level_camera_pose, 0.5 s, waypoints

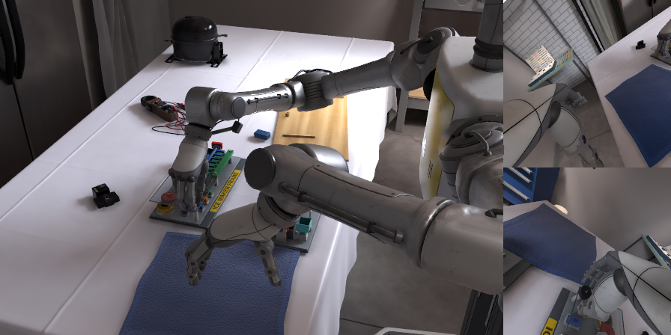R -142 804 1104, 0 100 0, -38 0 -92, 33, tips 15 26 134, 26 75 135, 7 75 135, -11 43 71. L -28 619 659, 0 100 0, 99 0 -15, 104, tips 9 10 133, 25 -112 135, 6 -113 135, -11 -113 131. Base. Camera 875, 0 54 84, 100 1 0
R464701526500600500462500408033t500500500i500500500m500500500r500500500 L493655415500600500599500485104t500500500i500500500m500500500r500500500 B500500500

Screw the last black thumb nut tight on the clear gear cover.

R464701526500600500531500405033i500499500m500501500
